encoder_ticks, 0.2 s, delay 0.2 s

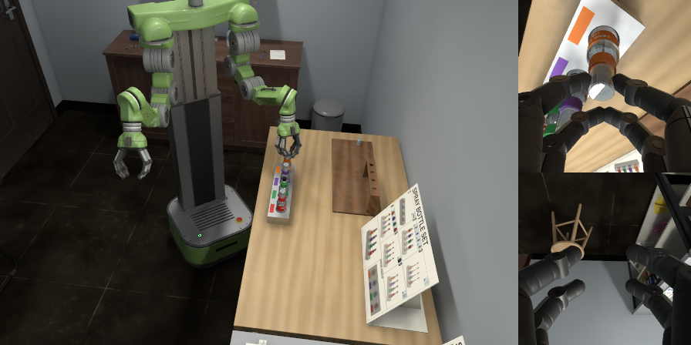R joints 32 -3 80 62 54 -139 -37, 522 -470 288, 43 -26 -87, 52 85 0, 40, tips 18 -28 146, 18 28 147, -18 28 146, -18 -28 146. L joints -1 -28 91 54 46 -126 -50, 526 183 144, 27 -3 -96, 10 100 -1, 15, tips 18 13 146, 18 -19 145, -18 -4 145, -18 5 145. Torso joints 739. Base. Camera 1704 -650 1254, -66 38 -65, 49 87 2
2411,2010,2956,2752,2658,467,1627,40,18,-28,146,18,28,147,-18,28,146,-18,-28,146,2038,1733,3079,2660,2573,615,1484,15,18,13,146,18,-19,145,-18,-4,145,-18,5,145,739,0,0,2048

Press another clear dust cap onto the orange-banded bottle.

2411,2009,2957,2753,2658,467,1627,40,18,-28,147,18,28,147,-18,28,146,-18,-28,146,2038,1731,3076,2663,2570,620,1482,20,18,15,146,18,-21,146,-18,-7,146,-18,7,146,739,0,0,2048
